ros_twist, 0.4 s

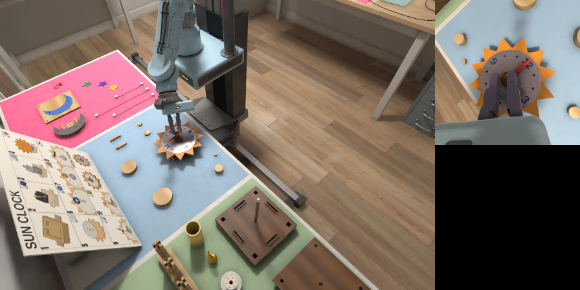R 462 488 888, 37 60 -71, 85 -52 -1, 11. Base. Camera 696 1041 1525, -36 -50 -79, -76 65 -6

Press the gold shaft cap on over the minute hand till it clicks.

twist: {linear: {x: -0.003, y: 0.001, z: -0.003}, angular: {x: 0.00, y: 0.00, z: 0.00}}
gripper: {position: 0.000}
cmd_vel: {linear: {x: 0.000, y: 0.000}, angular: {z: 0.000}}
